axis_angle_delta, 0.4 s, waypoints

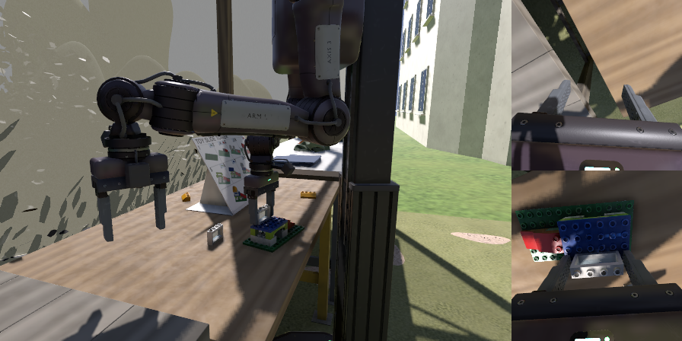R 167 -13 808, 0 0 -100, 52 86 0, 75. L 373 340 911, 0 1 -100, -77 -64 -1, 75. Base. Camera 147 837 1106, 4 -98 -19, -100 -4 -1

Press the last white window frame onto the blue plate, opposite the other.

right position: 0.4 0.1 4.2; rotation: 0.01 0.04 1.00 1.8; gripper: 8.6
left position: 0.0 0.0 0.0
